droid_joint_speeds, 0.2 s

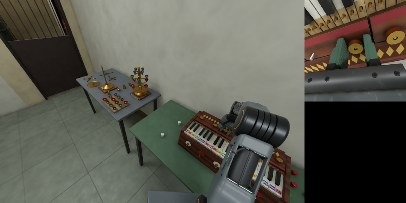R joints 33 40 84 0 57 -161, 505 -285 193, 0 0 -100, 79 62 0, 32. Torso joints 472. Base. Camera 26 171 792, 78 4 -62, 5 -100 0

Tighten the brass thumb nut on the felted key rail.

[0.00, 0.00, 0.00, 0.00, 0.00, -0.20, 0.79, 0.000, 0.000, 0.000, 0.00]
